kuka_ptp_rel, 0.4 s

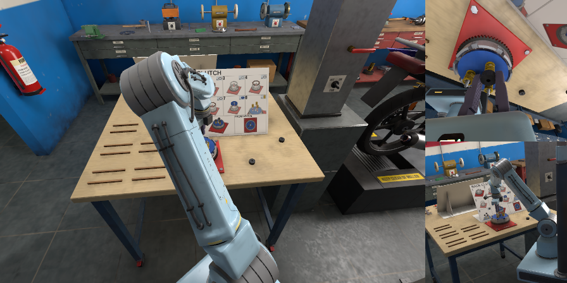R joints -5 35 -48 101 12 68 93, 501 -233 109, 0 0 -100, 23 -97 0, 24. Torso joints 457. Head -40 42. Camera 4 131 611, 57 -48 -67, -64 -76 0

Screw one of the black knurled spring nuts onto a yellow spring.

PTP_REL {A1 -8.16, A2 6.37, A3 -15.34, A4 2.07, A5 8.83, A6 7.05, A7 38.03}
GRIP(15.4)
